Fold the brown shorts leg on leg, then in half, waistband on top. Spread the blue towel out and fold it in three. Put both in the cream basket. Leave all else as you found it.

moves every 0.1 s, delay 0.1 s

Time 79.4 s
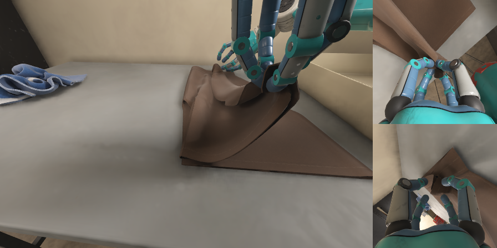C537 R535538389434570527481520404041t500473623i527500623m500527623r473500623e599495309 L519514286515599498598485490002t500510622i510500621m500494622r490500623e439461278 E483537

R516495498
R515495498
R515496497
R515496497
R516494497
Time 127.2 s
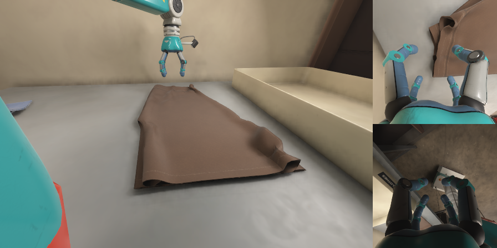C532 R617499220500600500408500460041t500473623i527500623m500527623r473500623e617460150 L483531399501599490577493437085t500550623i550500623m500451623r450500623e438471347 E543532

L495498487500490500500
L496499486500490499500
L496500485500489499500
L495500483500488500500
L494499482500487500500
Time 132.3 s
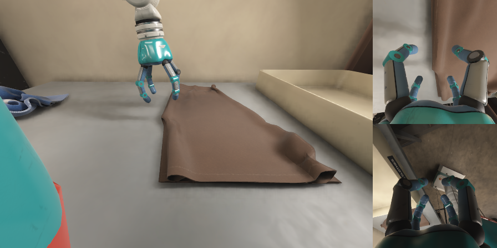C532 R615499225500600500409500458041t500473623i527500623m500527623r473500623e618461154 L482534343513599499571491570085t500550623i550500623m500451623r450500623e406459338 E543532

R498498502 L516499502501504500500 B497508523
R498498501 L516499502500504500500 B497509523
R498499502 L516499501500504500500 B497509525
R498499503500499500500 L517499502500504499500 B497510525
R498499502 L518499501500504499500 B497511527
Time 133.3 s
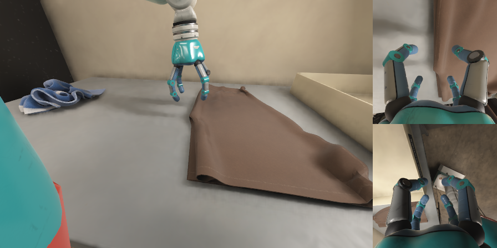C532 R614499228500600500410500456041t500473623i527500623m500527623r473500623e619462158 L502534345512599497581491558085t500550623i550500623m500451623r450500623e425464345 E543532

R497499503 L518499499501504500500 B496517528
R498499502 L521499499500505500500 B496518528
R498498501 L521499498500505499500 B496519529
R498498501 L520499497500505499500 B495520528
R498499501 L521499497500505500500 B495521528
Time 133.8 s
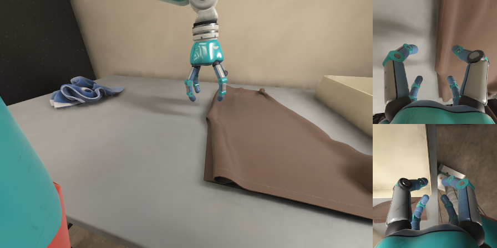C532 R613499230500600500410500456041t500473623i527500623m500527623r473500623e620463159 L513534345512599497586491551085t500550623i550500623m500451623r450500623e436466347 E543532

R497499500 L521498496500505500500 B495522531
R497498502500499500500 L519498497500504500500e521500500 B495523529
R498498501 L520499496500504500500 B495524528
R498499500 L520498495500505500500 B495525528
R497499500 L520498495500505499500 B495526527
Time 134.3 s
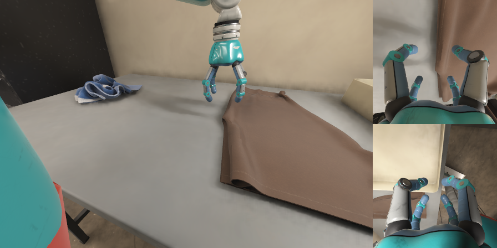C532 R612499230500600500410500456041t500473623i527500623m500527623r473500623e620463160 L525534343512599495590492543085t500550623i550500623m500451623r450500623e447468348 E543532

L520499495501504499500 B495527527
R498498500501501500500 L519499495501505500500 B495528525
R498499499 L519499494500505500500 B495529524
R497499498 L519498493500504500500 B494530524
R497498499 L517498493500504500500 B494531523
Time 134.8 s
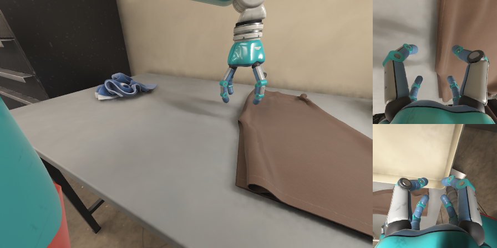C532 R611499231500600500410500457041t500473623i527500623m500527623r473500623e620463160 L536534340511599495593491535085t500550623i550500623m500451623r450500623e458470346 E543532

R498498500 L516498493500504500500 B494532526
R498499502 L513499496500504499500 B495533524
R498499500 L515499494500504499500 B495534522
R497499498500501500500 L516498493500504500500 B494535518
R498498495 L518498490500505500500 B494536516
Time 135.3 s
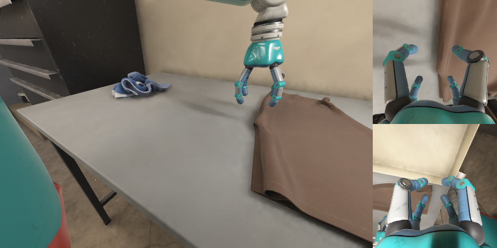C532 R610499231500600500410500457041t500473623i527500623m500527623r473500623e620463161 L545534337511599493596491527085t500550623i550500623m500451623r450500623e466471343 E543532

R498498496 L514498492 B494536522
R498499502 L510499497500502500500 B494537518
R499499500 L512499494500503500500 B494538516
R498498497500501499500 L511497492501503500500 B494538516
R498498498 L509498493501503500500 B495539513
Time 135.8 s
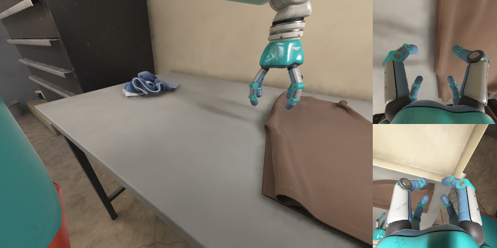C532 R609499230500600500409500457041t500473623i527500623m500527623r473500623e620463160 L553534333510599493597491521085t500550623i550500623m500451623r450500623e475472341 E543532

R499499498 L509499495500503500500 B495540513
R499499498 L510500496500503499500 B494541507
R499499494500501501500 L512499492500503499500 B494541505
R498498494 L508497492500502500500 B494541511
R498498502 B494541510
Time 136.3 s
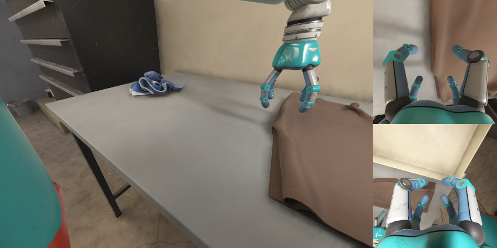C532 R609499229500600500409500459041t500473623i527500623m500527623r473500623e620462159 L559534330510599493598491516085t500550623i550500623m500451623r450500623e481473338 E543532

L502499499500501500500 B495542510
B495542510
R499499498 L502498498 B496543502
R500499492500502499500 L506498494500502500500
R499499493 L505498495
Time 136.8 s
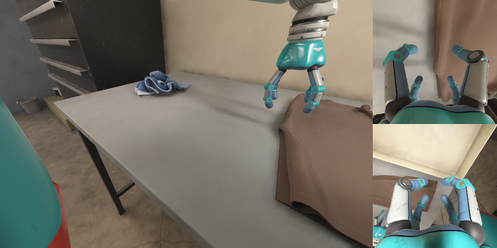C532 R609499229500600500409500459041t500473623i527500623m500527623r473500623e620462160 L560534329510599492599491514085t500550623i550500623m500451623r450500623e483473336 E543532

R499498495500501500500 L503499496
R499498497
hold
hold
R500501505500497500500t500497500i503500500m500503500r497500500 B500500500
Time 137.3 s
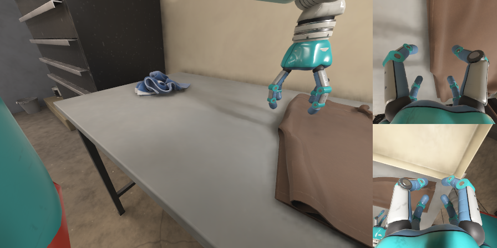C532 R609499227500600500408500461041t500473623i527500623m500527623r473500623e620462158 L562534328510599492599491513085t500550623i550500623m500451623r450500623e485473335 E543532

R499503511501493500500t500489500i512500500m500512500r489500500
R500505516501491500500t500481500i520500500m500520500r481500500 L500499500
R498505521501489500500t500481500i519500500m500519500r481500500 L495498501500499500500
R498505520502488500500t500488500 L495497500
R500507518502488500500i507500500 L501499498500501500500
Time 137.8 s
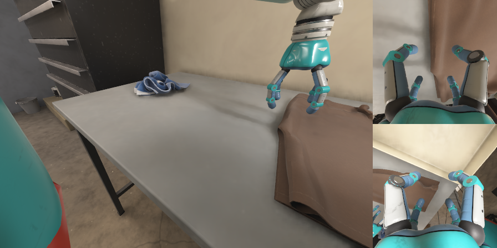C532 R609502235500600501415501447078t500454623i545500623m500545623r455500623e621465165 L561534329510599492599491514085t500550623i550500623m500451623r450500623e484473336 E543532

R500508519501488500500 L503499497
R499508521501487500500
R500508522502486500500 L501498498
R500508523502485501500
R500509525502485501500
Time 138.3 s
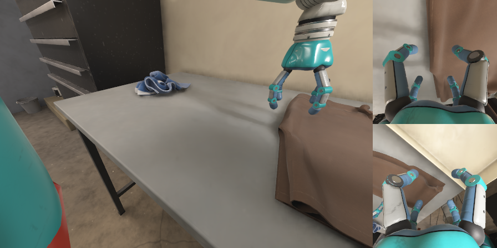C532 R609507247498600504431502427084t500451623i549500623m500549623r451500623e622470175 L562534328510599492599491513085t500550623i550500623m500451623r450500623e485473335 E543532

R500509526502485500500 L500499499
R499509525502484500500 L500499498500501499500
R499509526502484500500
R499509526502485500500 L499498499
R500509526502485500500
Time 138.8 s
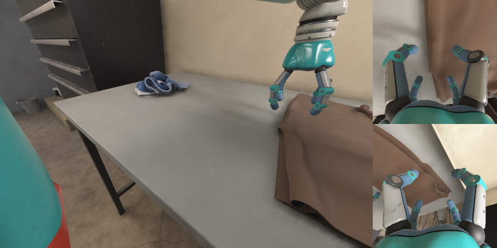C532 R609513262496600506456503410084t500451623i549500623m500549623r451500623e621474188 L562534327510599492599491512085t500550623i550500623m500451623r450500623e485473335 E543532

R500509525502484500500 L500498499
R499508525502485500500 L500499498
R499508524502486500500
R500508523502486500500
R500507521502487500500 L500498499
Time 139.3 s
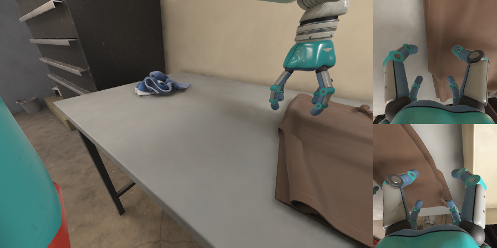C532 R609519276493600507483506402084t500451623i549500623m500549623r451500623e618478200 L562534327510599492599491512085t500550623i550500623m500451623r450500623e485473335 E543532

R500507520502488500500
R500506519502489500500
R499505517502489500500
R499504515501491500500 L499499498
R500504512501493500500
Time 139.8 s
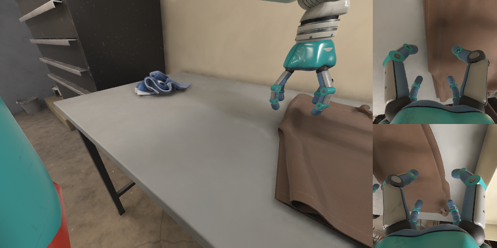C532 R609523287490599508506509401084t500451623i549500623m500549623r451500623e614479210 L563534327510599492599491512085t500550623i550500623m500451623r450500623e485473335 E543532

R500502507501496500500
L500498500
hold
R499498499500500500500
R499500499
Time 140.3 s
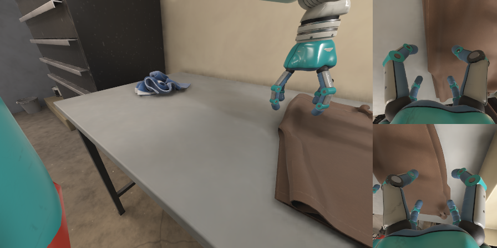C532 R609524290490599508510509401084t500451623i549500623m500549623r451500623e612480214 L563534327510599492599491512085t500550623i550500623m500451623r450500623e485473335 E543532

R499508499
R499517499
R499521499
R500519500
R500511500
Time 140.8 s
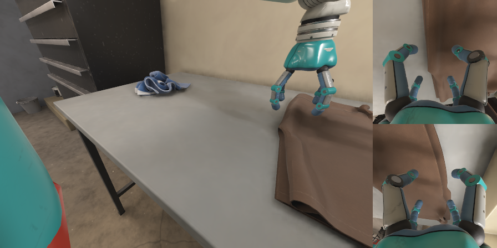C532 R609532289490599508511509401084t500451623i549500623m500549623r451500623e612483213 L563534327510599492599491512085t500550623i550500623m500451623r450500623e485473335 E543532

R499503499
R499499499
hold
E498500
E482500
